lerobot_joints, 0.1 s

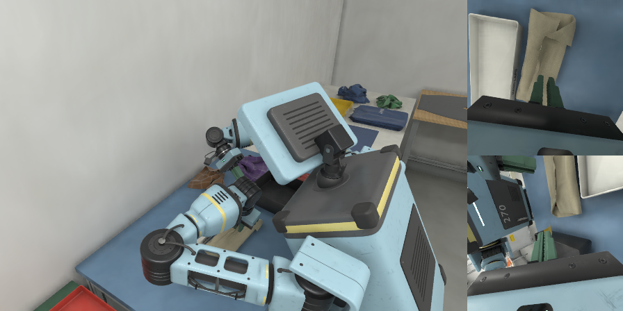R joints 131 23 -103 67 146 -113 -35, 477 -132 137, -75 19 -63, 64 0 -77, 1. L joints 127 28 -88 130 80 -82 12, 395 31 76, 25 -20 -95, -97 0 -26, 9. Torso joints 362. Base. Camera -28 707 821, 47 -72 -50, -84 -54 -1
{"right_j1.pos": 130.6, "right_j2.pos": 22.9, "right_j3.pos": -102.8, "right_j4.pos": 66.6, "right_j5.pos": 146.5, "right_j6.pos": -112.7, "right_j7.pos": -35.3, "right_grip.pos": 1, "left_j1.pos": 126.6, "left_j2.pos": 27.6, "left_j3.pos": -88.1, "left_j4.pos": 129.7, "left_j5.pos": 80.5, "left_j6.pos": -81.8, "left_j7.pos": 11.7, "left_grip.pos": 8, "t1.pos": 362.5, "forward.pos": 0.0, "left.pos": 0.0, "turn_left.pos": 0.0}

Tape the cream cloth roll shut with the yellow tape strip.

{"right_j1.pos": 130.4, "right_j2.pos": 22.6, "right_j3.pos": -102.7, "right_j4.pos": 66.4, "right_j5.pos": 146.6, "right_j6.pos": -112.7, "right_j7.pos": -35.0, "right_grip.pos": 0, "left_j1.pos": 126.4, "left_j2.pos": 27.6, "left_j3.pos": -88.2, "left_j4.pos": 129.7, "left_j5.pos": 80.3, "left_j6.pos": -81.7, "left_j7.pos": 11.7, "left_grip.pos": 11, "t1.pos": 362.5, "forward.pos": 0.0, "left.pos": 0.0, "turn_left.pos": 0.0}
